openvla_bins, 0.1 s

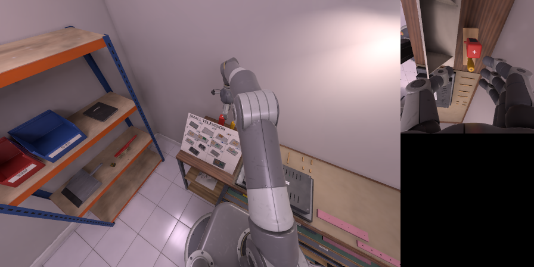R 177 -142 870, 10 63 77, 34 -75 57, 62, tips 0 -44 176, 30 42 178, 0 41 178, -30 42 178. Base. Head 28 52. Camera 1744, 0 -62 -79

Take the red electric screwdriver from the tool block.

123 127 136 128 127 127 104 128 128 128 128 128 128 128 128 128 128 128 128 128 128 128 128 128
